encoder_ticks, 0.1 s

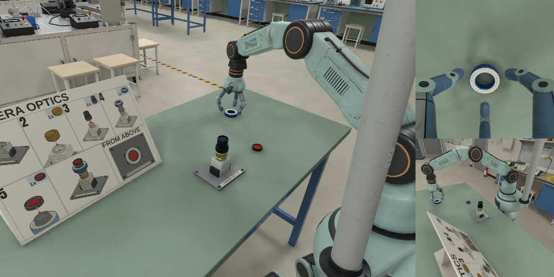R joints 0 50 56 0 65 -12, 636 6 35, 1 1 -100, 98 22 1, 75, tips 0 -45 147, 39 23 147, -39 23 147. Torso joints 219. Base. Camera -250 598 551, 74 -40 -54, -45 -89 5
2044,2611,2681,2053,2782,1907,75,0,-45,147,39,23,147,-39,23,147,219,0,0,2048

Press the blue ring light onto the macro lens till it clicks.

2043,2624,2686,2053,2765,1908,75,0,-46,147,39,23,147,-39,24,146,219,0,0,2048
